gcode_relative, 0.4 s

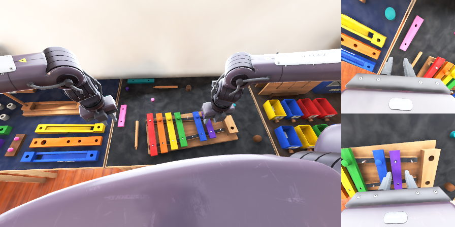R 351 -239 827, 0 1 -100, -2 -100 -1, 37. L 415 189 862, 0 0 -100, 23 -97 0, 30. Base. Camera 121 -13 1364, 49 -9 -87, -19 -98 0

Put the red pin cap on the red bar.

T1 G91 G1 X47.6 Y-73.1 Z13.7 A-0.4 B0.1 C0.5 S32.9
T2 G91 G1 X0.0 Y-0.4 Z0.1
